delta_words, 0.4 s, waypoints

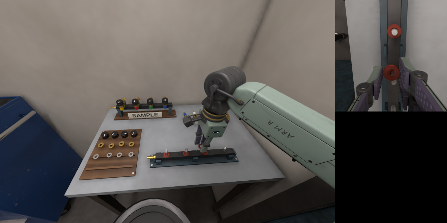R 130 363 242, -1 100 -1, -7 0 100, 22. Base. Camera 468, 0 64 77, 100 0 0

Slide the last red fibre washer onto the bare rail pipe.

R right 89 away 11 tipright 1 close 2 B500500500
